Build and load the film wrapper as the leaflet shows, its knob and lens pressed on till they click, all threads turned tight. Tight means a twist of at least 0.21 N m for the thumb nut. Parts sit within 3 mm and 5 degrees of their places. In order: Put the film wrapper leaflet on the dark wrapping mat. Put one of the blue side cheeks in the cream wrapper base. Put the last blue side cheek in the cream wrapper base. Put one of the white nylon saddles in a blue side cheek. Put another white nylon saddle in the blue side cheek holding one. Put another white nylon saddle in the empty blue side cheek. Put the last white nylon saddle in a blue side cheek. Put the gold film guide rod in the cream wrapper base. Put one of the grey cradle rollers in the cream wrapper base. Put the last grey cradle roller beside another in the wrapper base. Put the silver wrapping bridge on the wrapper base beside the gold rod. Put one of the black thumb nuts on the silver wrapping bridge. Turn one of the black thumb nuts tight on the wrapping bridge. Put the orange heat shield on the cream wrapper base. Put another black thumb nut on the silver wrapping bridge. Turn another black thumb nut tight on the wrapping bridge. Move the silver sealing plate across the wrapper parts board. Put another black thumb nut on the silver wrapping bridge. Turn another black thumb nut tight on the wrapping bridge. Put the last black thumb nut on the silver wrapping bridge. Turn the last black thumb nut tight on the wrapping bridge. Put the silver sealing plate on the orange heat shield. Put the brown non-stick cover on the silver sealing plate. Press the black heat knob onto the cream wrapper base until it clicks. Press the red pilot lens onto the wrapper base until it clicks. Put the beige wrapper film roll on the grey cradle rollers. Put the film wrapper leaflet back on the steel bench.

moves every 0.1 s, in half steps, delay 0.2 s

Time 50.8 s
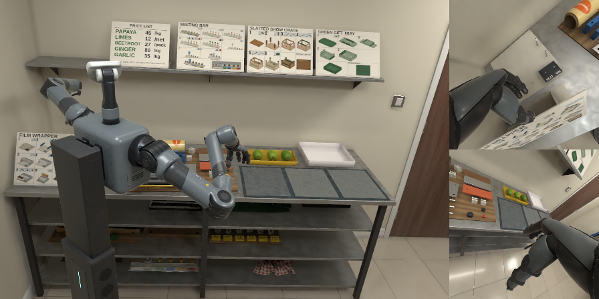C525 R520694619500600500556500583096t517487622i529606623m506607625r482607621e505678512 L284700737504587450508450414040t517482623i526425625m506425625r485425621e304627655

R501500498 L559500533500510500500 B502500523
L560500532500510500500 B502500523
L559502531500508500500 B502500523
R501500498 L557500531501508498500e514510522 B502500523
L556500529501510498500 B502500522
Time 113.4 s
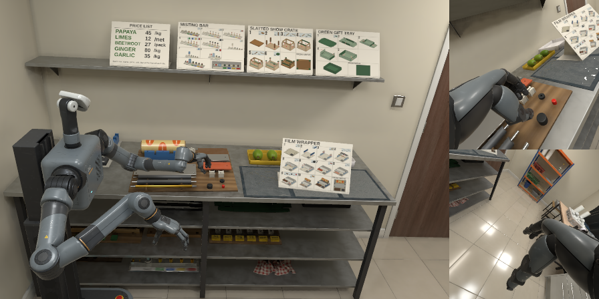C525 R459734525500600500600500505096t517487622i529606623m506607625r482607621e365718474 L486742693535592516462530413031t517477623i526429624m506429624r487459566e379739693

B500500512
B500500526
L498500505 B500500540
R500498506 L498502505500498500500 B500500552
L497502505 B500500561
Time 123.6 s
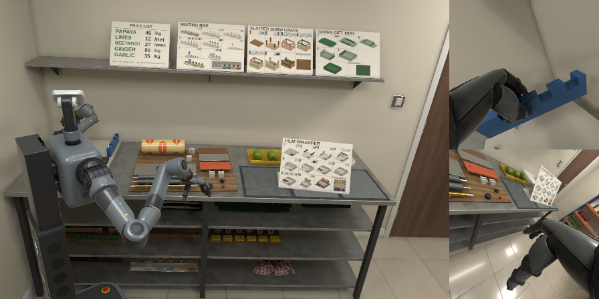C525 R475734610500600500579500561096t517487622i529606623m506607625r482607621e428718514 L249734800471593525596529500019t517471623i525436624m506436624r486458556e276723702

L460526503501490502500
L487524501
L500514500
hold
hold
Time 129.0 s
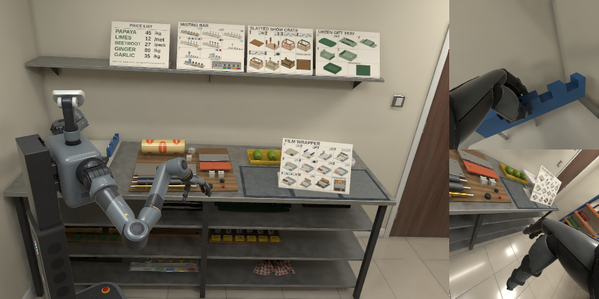C525 R476734610500600500579500561096t517487622i529606623m506607625r482607621e428718514 L233749802476594524597522509018t517471623i525435624m506436624r486458556e277721704

hold
L501498496502498500500t504468486m500514495
L501498496504496501500
L500498498504494499500
hold
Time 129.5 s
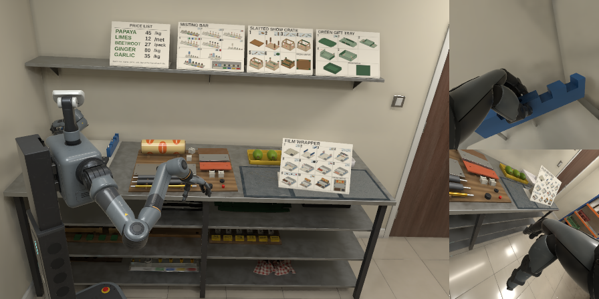C525 R475734610500600500579500561096t517487622i529606623m506607625r482607621e428718514 L233749802476594525597522509018t517471623i525435624m506436624r486458556e276722703

L501498496502496500500
L501498496502498500500
hold
L501498496502502499500
L501498496502504500500
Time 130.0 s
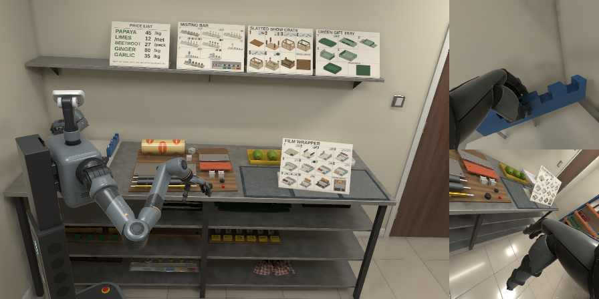C525 R475734610500600500579500561096t517487622i529606623m506607625r482607621e428718514 L233749802476593526597522512018t517471623i525436624m506435624r486458556e277722703

hold
hold
hold
L501498496502498499500
L499498496502496499500
L499498498502494499500
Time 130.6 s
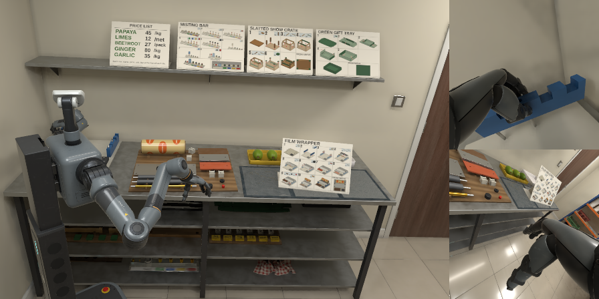C525 R476734610500600500579500561096t517487622i529606623m506607625r482607621e428718514 L233749802476593527597522511018t517471623i525435624m506436624r486458556e276722702

hold
L501498496502500500500
L501498496504502501500
L501498496504504501500
L501498496502506500500
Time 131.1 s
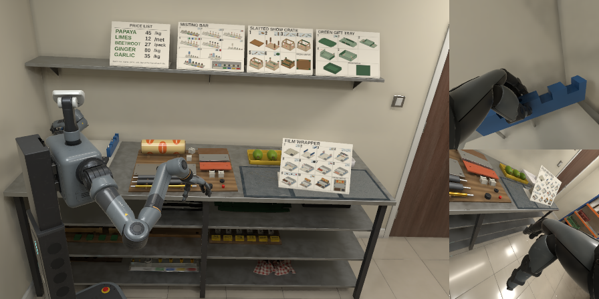C525 R476734610500600500579500561096t517487622i529606623m506607625r482607621e428718514 L233749802476593528597521513018t516471623i525435624m506435624r486458556e277722703

L501498496
L501498496502504499500
L501498496502502499500
L501498496502498499500
L501498496502496500500
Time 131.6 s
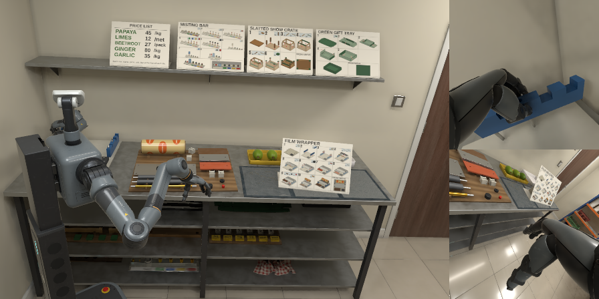C525 R476734610500600500579500561096t517487622i529606623m506607625r482607621e428718514 L233749802477593530597521509018t517471623i525435624m506436624r486458556e275724700

L500498498502494500500
hold
L501498496
hold
hold
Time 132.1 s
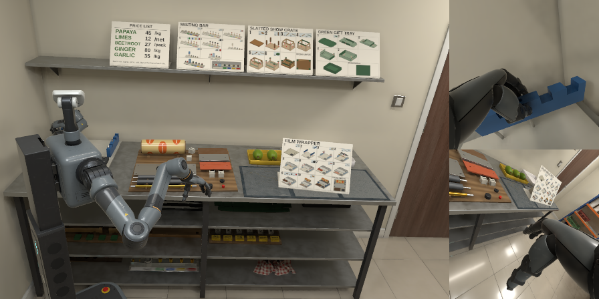C525 R476734610500600500579500561096t517487622i529606623m506607625r482607621e428718514 L233749802476592530597521512018t517471623i525435624m506436624r486458556e276723701

L501498496502502500500
L501498496502504500500
L501498496502506499500
hold
L501498496502500500500
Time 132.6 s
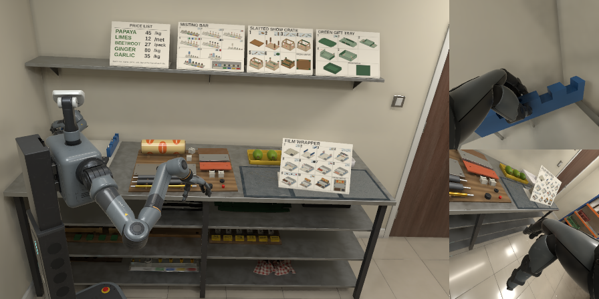C525 R476734610500600500579500561096t517487622i529606623m506607625r482607621e428718514 L233749802477592531597521510018t517471623i525435624m506436624r486458556e275724700

L502496500504496501500
L502496500504494501500
L500496500502494500500
L500496500502494500500
L500496500502494500500
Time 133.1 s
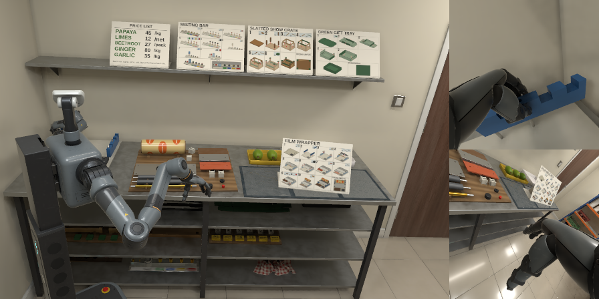C525 R475734610500600500579500561096t517487622i529606623m506607625r482607621e428718514 L233749802476591533597521513018t516470623i525435624m506435624r486458556e275725700

L502496500502498500500
L502496500502502500500t507468487
L500498500502504500500
L500496500502506500500
L502496500
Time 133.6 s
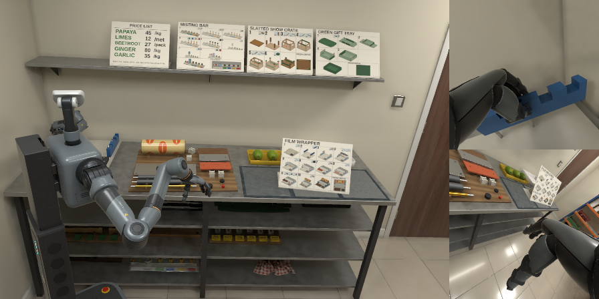C525 R475734610500600500579500561096t517487622i529606623m506607625r482607621e428718514 L233749802475591533597521515018t516471623i525435624m506435625r486458556e276725700

hold
hold
L500496502500496500500
L500496502500494500500
L501496502498494500500
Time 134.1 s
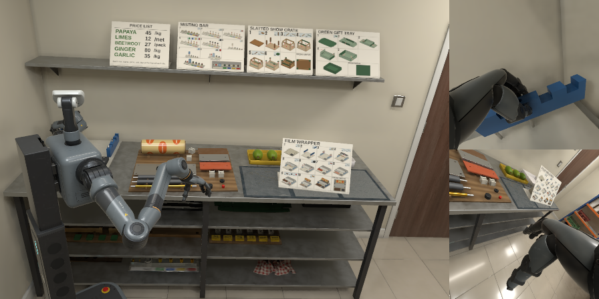C525 R475734610500600500579500561096t517487622i529606623m506607625r482607621e428718514 L233749802476591534597521513018t517471623i525435624m506435624r486458556e275725699

L501496502498494500500
L502496500500498500500
L502496500500504500500
L502496500499508498500
L502496500499508498500
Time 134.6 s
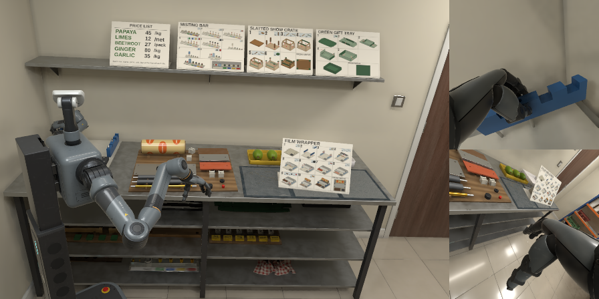C525 R475734610500600500579500561096t517487622i529606623m506607625r482607621e428718514 L233749802475592531596521516018t516471623i525436624m506435625r486458556e277724701

L502496500500508500500
L502496500500506500500
hold
L501496502500498500500
L501496502498494500500
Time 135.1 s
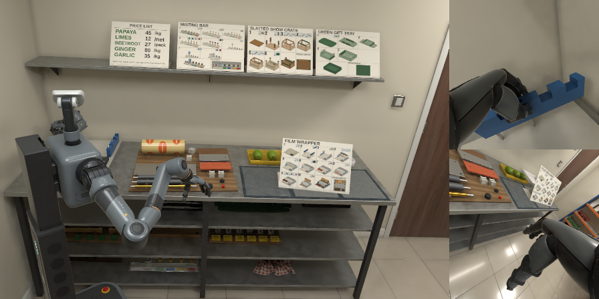C525 R475734610500600500579500561096t517487622i529606623m506607625r482607621e428718514 L233749802478592531597520510018t517471623i525435624m506436624r486458556e275725700

L500496502498494500500
L500496500500496500500
hold
L502496500
hold
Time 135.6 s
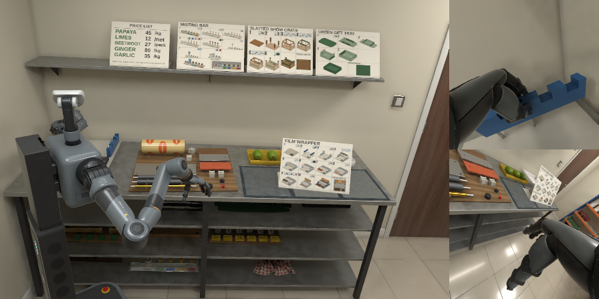C525 R475734610500600500579500561096t517487622i529606623m506607625r482607621e428718514 L233749802477593530597520513018t517471623i525436624m506436625r486458556e276724701

hold
L502486500
L502474500
L501466502
L501464502
L502468500
L501472502
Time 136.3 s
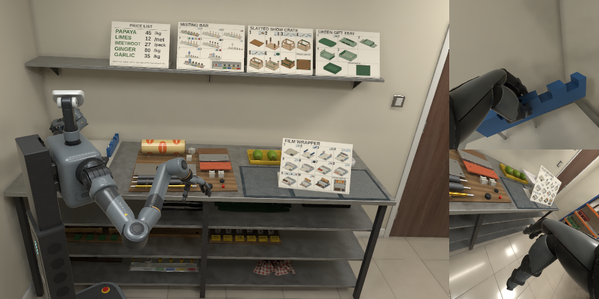C525 R475734610500600500579500561096t517487622i529606623m506607625r482607621e428718514 L233745802477593530597520513018t517471623i525436624m506436625r486458556e276723702

L501482502
hold
hold
hold
hold
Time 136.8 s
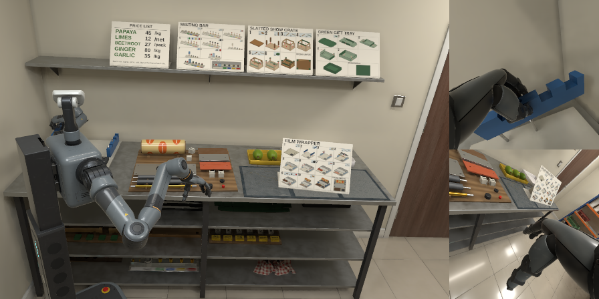C525 R476734610500600500579500561096t517487622i529606623m506607625r482607621e428718514 L233740802477593530597520513018t518471623i525435624m506436624r486458556e276721703

hold
L500500498498502501500
L499502498496504501500
L499504498494504501500
L499502498494506501500
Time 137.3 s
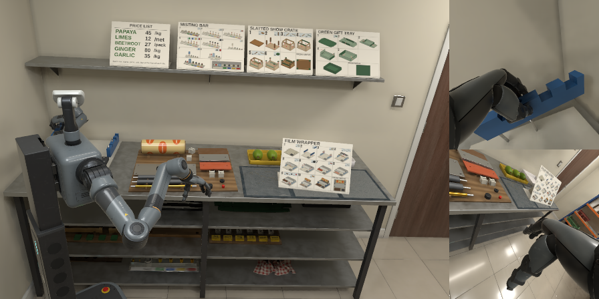C525 R476734610500600500579500561096t517487622i529606623m506607625r482607621e428718514 L233741802476593529597521512018t518471623i525435624m506436624r486458556e276721703

L499502498496506501500
L499502498
L500500498498502500500
hold
hold
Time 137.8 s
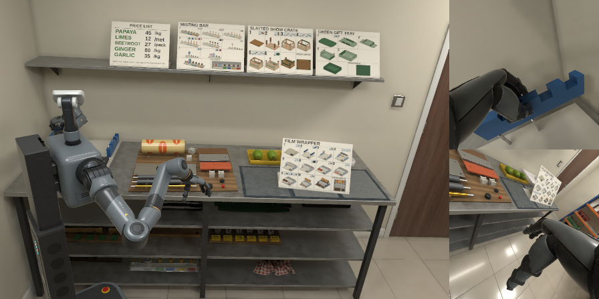C525 R475734610500600500579500561096t517487622i529606623m506607625r482607621e428718514 L232742802477594526597522507018t518471623i525435624m506436624r486458556e275721702

hold
hold
L502504500t503468486
L502514500
L502520499498500500500
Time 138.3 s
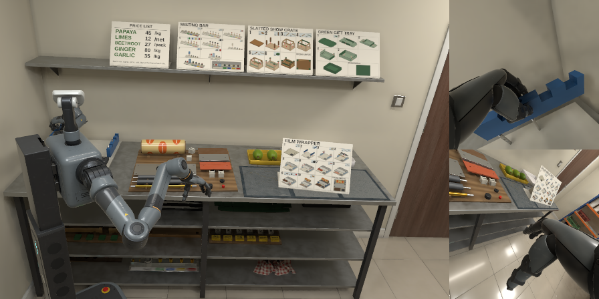C525 R475734610500600500579500561096t517487622i529606623m506607625r482607621e428718514 L232743802477594525597522507018t518471623i525435624m506436624r486458556e275721702

L502520499
L500516498
L500512498
L500506498
hold
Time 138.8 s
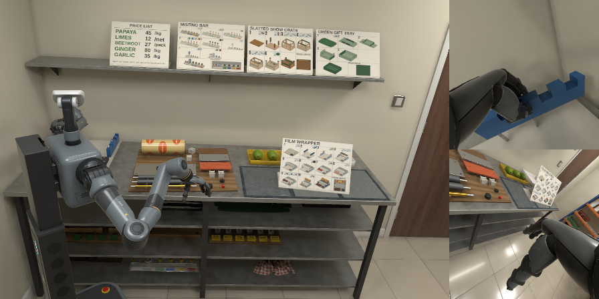C525 R476734610500600500579500561096t517487622i529606623m506607625r482607621e428718514 L233748802477594525597522506018t517471623i525435624m506436624r486458556e276722702

hold
L500502500
L500500502
hold
L498500501
L498500500
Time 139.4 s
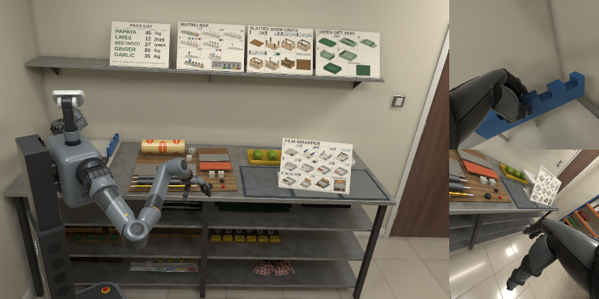C525 R476734610500600500579500561096t517487622i529606623m506607625r482607621e428718514 L233748802477594525597522506018t517471623i525435624m506436624r486458556e276722702

L497500497
L497500495
L499500496e493498494
L501500496e493498496
L503500497
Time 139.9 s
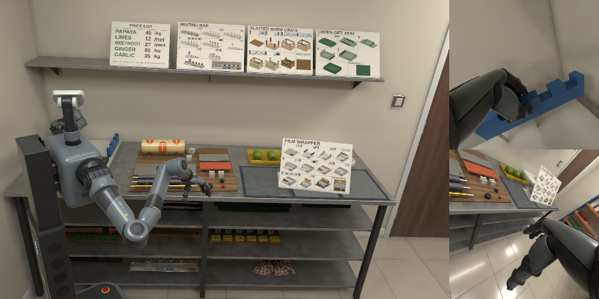C525 R476734610500600500579500561096t517487622i529606623m506607625r482607621e428718514 L233748802478594525597521506018t518471623i525435624m506436624r486458556e276722702

hold
L502500499
L504502499
hold
L502502500
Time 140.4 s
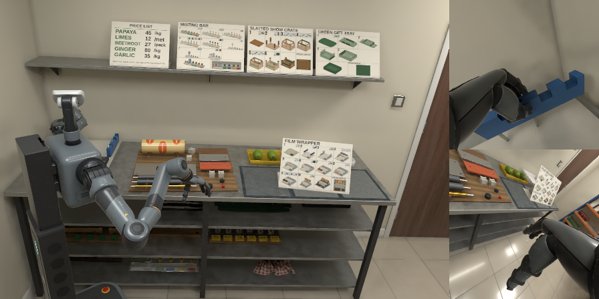C525 R476734610500600500579500561096t517487622i529606623m506607625r482607621e428718514 L233748802477594525597522506018t518471623i525435624m506436625r486458556e275722702

L501502502
L500502502
hold
hold
L499502498
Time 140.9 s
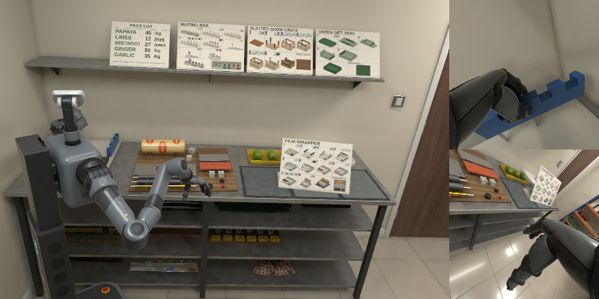C525 R476734610500600500579500561096t517487622i529606623m506607625r482607621e428718514 L233748802477594525597522506018t517471623i525435624m506436624r486458556e276722702

hold
hold
hold
L500490500
L500478500
L500468500
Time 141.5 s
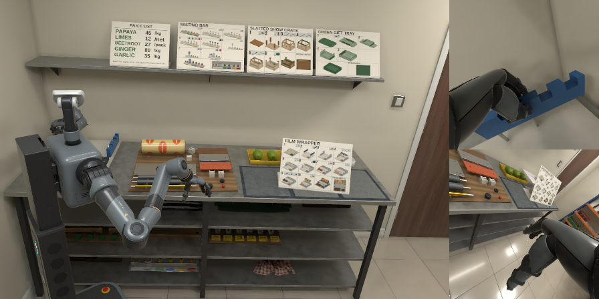C525 R476734610500600500579500561096t517487622i529606623m506607625r482607621e428718514 L233748802477594525597522506018t517471623i525435624m506436625r486458556e276722702

L500468498
L500478498
hold
hold
hold
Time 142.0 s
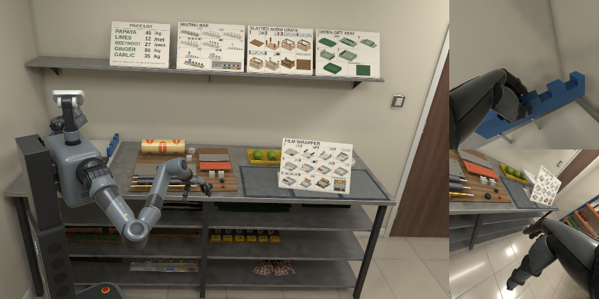C525 R476734610500600500579500561096t517487622i529606623m506607625r482607621e428718514 L233742802478594525597521506018t517471623i525435624m506436625r486458556e275720702

hold
hold
L502500500502496500500
L500504502
L500510502502498500500
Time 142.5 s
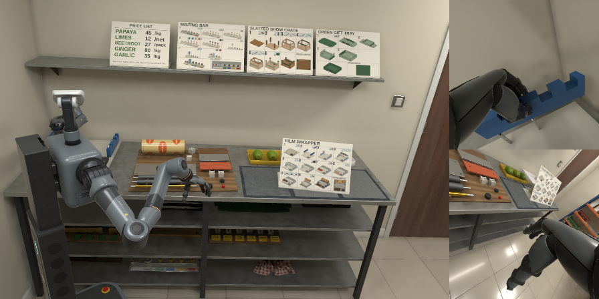C525 R475734610500600500579500561096t517487622i529606623m506607625r482607621e428718514 L233743802477594525597522507018t517471623i525435624m506436625r486458556e275720703

L500514498
L501518496t503468486m500514493
L500516498
L502514500
L502510500
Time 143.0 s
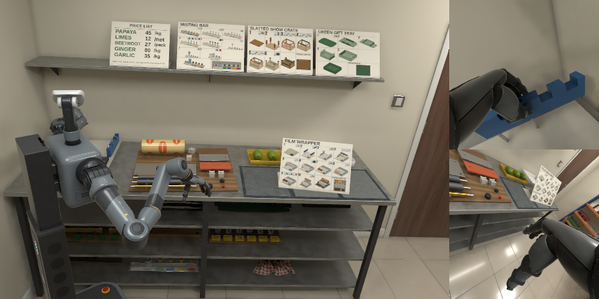C525 R475734610500600500579500561096t517487622i529606623m506607625r482607621e428718514 L233747802477594525597522509018t517471623i525435624m506436624r486458556e276721703

hold
L500506498
hold
hold
L500502502
L499500504
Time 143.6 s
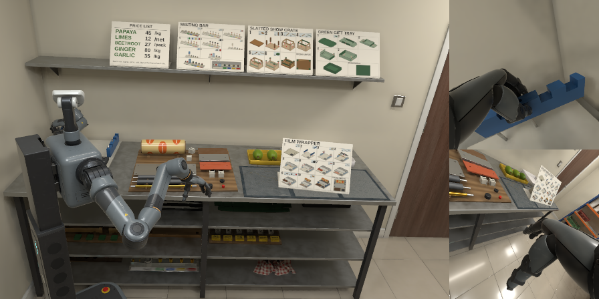C525 R476734610500600500579500561096t517487622i529606623m506607625r482607621e428718514 L233748802477594526597522509018t517470623i525435624m506436624r486458556e277722703

L499500504500498500500
L498498501
L497496497500500500500
L497494495500502500500
L498494493
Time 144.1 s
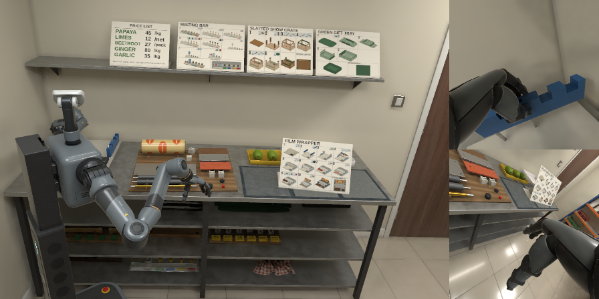C525 R475734610500600500579500561096t517487622i529606623m506607625r482607621e428718514 L232748803477594525597522510018t516471623i525435624m506436624r486458556e277721703

L499496494
L501498494
L503498497500498500500
L505498497
L505500497500502500500
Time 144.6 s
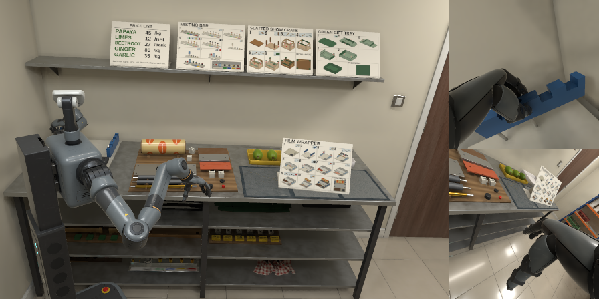C525 R476734610500600500579500561096t517487622i529606623m506607625r482607621e428718514 L233748802477594525597522509018t517471623i525435624m506436624r486458556e276722702

L504500499
L504496501
L503496503
L501496502500498500500
L500496502
